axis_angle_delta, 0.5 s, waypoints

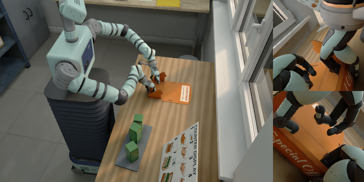R 441 87 14, -5 1 -100, 99 -16 -5, 4, tips 12 35 103, 17 51 103, 3 53 103. L 470 140 56, 0 -24 -97, -64 75 -19, 32, tips 13 -9 91, 13 -69 91, 5 -37 62. Base. Camera 521 -1025 1161, -11 69 -71, 99 13 -2

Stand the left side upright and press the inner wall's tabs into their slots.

right position: -0.1 0.1 -0.3; gripper: 0.0; thumb: 0.4 1.8 -0.8; index: 0.0 -0.7 -0.2; middle: 0.0 -0.3 -0.1
left position: 0.2 0.0 0.0; rotation: -0.75 0.40 -0.53 3.9; gripper: 3.1; thumb: -0.1 0.0 0.0; index: -0.1 0.0 0.0; middle: 0.0 0.0 -0.1
base: 0.0 0.0 0.0
